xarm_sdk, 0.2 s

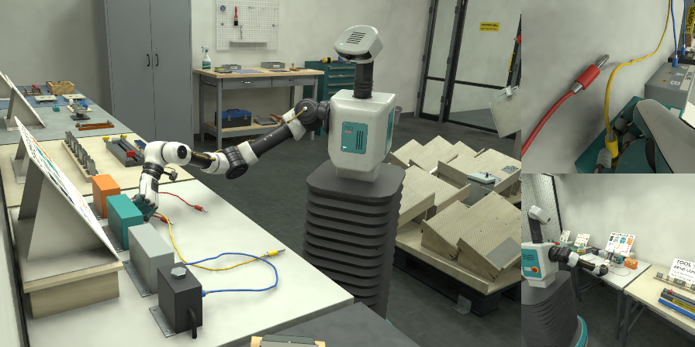R 591 -552 30, 52 -51 -69, 44 85 -30, 1, tips 22 36 104, 19 57 106, 7 45 63, -10 43 55, -22 42 50. Base. Camera 1589 325 612, -87 -39 -32, -42 91 3
arm.set_servo_cartesian([590.8, -552.1, 29.8, -156.5, 41.5, 168.9])
arm.set_gripper_position(4)
arm.move_thumb(21.8, 35.5, 104.2)
arm.move_index(18.8, 56.8, 106.4)
arm.move_middle(6.6, 45.3, 62.7)
arm.move_ring(-10.0, 43.4, 55.4)
arm.move_little(-21.6, 42.0, 50.5)
base.move(0.0, 0.0, 0.0)

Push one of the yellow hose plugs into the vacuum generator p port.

arm.set_servo_cartesian([596.5, -555.6, 34.5, -156.3, 41.7, 168.6])
arm.move_thumb(20.4, 51.0, 95.9)
arm.move_index(22.3, 40.6, 96.5)
arm.move_middle(6.6, 45.2, 62.8)
arm.move_ring(-10.2, 43.1, 55.6)
arm.move_little(-21.3, 42.1, 50.9)
base.move(0.1, 0.0, 0.0)
